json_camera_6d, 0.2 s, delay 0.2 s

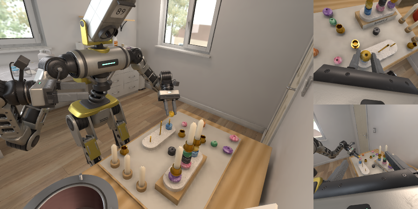R -229 -44 495, 90 -8 44, 44 33 -83, 110. L 76 44 842, 13 96 -24, -96 6 -26, 31. Base. Camera 1372, 7 -88 -47
{"right": {"position": [-0.229, -0.044, 0.495], "rotation": [0.080, -0.939, -0.334, 0.439, 0.334, -0.834], "gripper": 0.110}, "left": {"position": [0.076, 0.044, 0.842], "rotation": [0.238, -0.261, -0.936, -0.963, 0.062, -0.262], "gripper": 0.031}, "base": [0.000, 0.000, 0.000]}

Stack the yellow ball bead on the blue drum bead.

{"right": {"position": [-0.229, -0.044, 0.495], "rotation": [0.080, -0.939, -0.334, 0.439, 0.334, -0.834], "gripper": 0.110}, "left": {"position": [0.071, 0.059, 0.842], "rotation": [0.238, -0.261, -0.935, -0.963, 0.061, -0.262], "gripper": 0.021}, "base": [0.000, 0.000, 0.000]}
